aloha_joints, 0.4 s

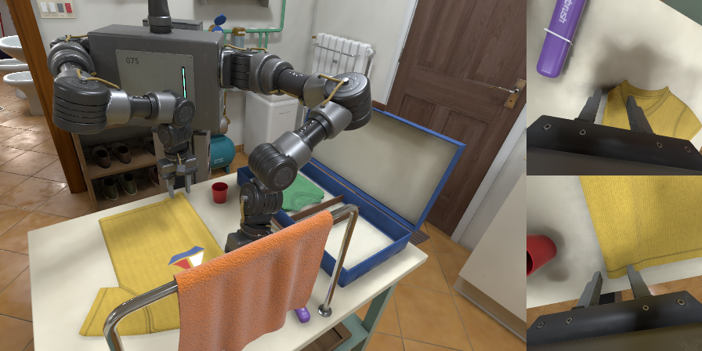R joints 89 -24 -106 120 -77 -8 20, 232 62 29, 0 -1 -100, 55 -83 1, 44. L joints 97 42 -121 104 -48 -12 3, 565 285 28, 29 -12 -95, 52 -82 26, 44. Torso joints 698. Base. Camera 1030 282 624, -84 5 -54, 1 100 7
[1.701, 0.734, -2.117, 1.820, -0.846, -0.208, 0.045, 0.40, 1.559, -0.412, -1.849, 2.102, -1.345, -0.142, 0.342, 0.40, 0.698, 0.000, 0.000, 0.000]

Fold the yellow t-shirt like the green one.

[1.738, 0.696, -2.117, 1.816, -0.911, -0.178, 0.087, 0.40, 1.609, -0.407, -1.831, 2.126, -1.322, -0.110, 0.358, 0.40, 0.700, 0.000, 0.000, 0.000]
